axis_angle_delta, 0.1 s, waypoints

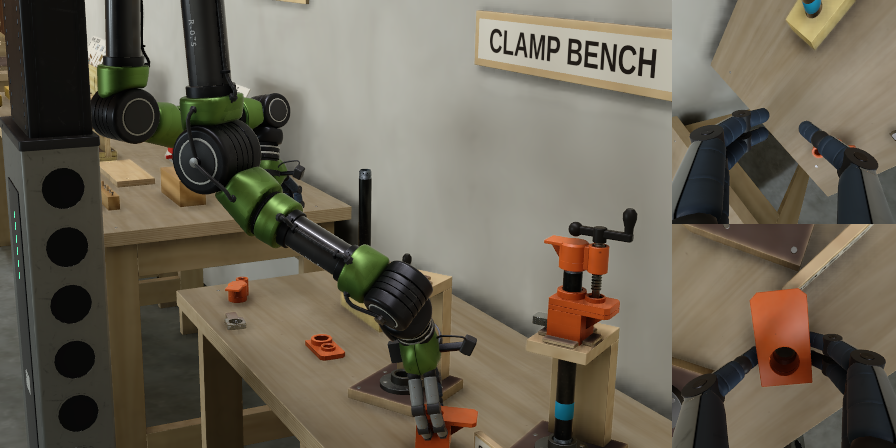R 354 -445 53, 18 -13 -97, -58 -81 0, 43, tips 0 -30 144, 12 30 146, -12 30 146. L 414 311 178, 41 12 -91, -73 -55 -40, 32, tips 0 25 145, 12 -24 146, -12 -24 146. Base. Camera -356 -1674 736, 39 88 -26, 91 -41 0

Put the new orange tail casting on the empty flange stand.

right position: 0.0 0.0 1.1; rotation: 0.05 0.23 0.97 0.5; gripper: 2.9; thumb: 0.0 3.1 -1.2; index: 0.0 -2.6 -0.8; middle: 0.0 -2.6 -0.8
left position: 0.0 0.1 0.0; rotation: 0.03 -0.28 0.96 0.3; gripper: 3.3; thumb: 0.0 0.1 0.0; index: 0.0 0.0 0.0; middle: 0.0 0.0 0.0
base: 0.0 0.0 0.0
